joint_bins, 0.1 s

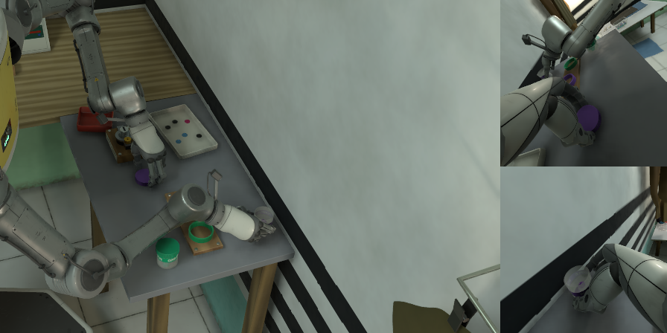R joints 30 4 -52 67 -34 -52 143, 721 61 826, 57 57 -60, 71 -71 0, 29, tips 13 18 134, 17 78 135, 7 47 75, -11 43 66. L joints 22 72 -73 131 18 -34 37, 411 229 818, 0 0 -100, -64 77 0, 51, tips 13 -16 134, 26 -84 136, 7 -82 135, -11 -44 70. Torso joints 788. Camera 454 -1177 2162, 12 73 -67, 99 -6 12

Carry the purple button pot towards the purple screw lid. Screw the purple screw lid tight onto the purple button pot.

128 128 128 128 128 128 128 35 128 128 128 128 128 128 128 128 127 128 128 127 129 129 128 130 129 127 128 86 128 128 128 128 129 128 128 128 128 128 128 127 128
